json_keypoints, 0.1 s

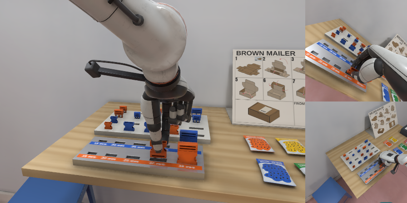R 472 -301 69, 6 -1 -100, 99 -13 6, 7, tips 21 51 176, 34 79 178, 9 81 178, -15 61 79, -31 60 72. Base. Camera 3 -318 318, 95 7 -30, 7 -100 -1
{"arm": {"points": [465.2, -299.3, 189.2, 458.9, -298.7, 68.6, 485.9, -302.3, 70.2], "thumb": [20.8, 51.0, 176.5], "index": [34.2, 78.6, 178.3], "middle": [9.1, 80.5, 177.5], "ring": [-14.6, 61.3, 79.5], "little": [-31.3, 59.5, 72.2]}, "base": [0.0, 0.0, 0.000]}

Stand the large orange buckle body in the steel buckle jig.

{"arm": {"points": [465.3, -299.6, 187.7, 462.2, -299.7, 67.3, 482.0, -302.3, 68.5], "thumb": [22.8, 64.9, 172.5], "index": [32.3, 70.6, 175.6], "middle": [8.7, 75.4, 175.3], "ring": [-15.0, 61.8, 79.1], "little": [-30.7, 59.4, 72.2]}}
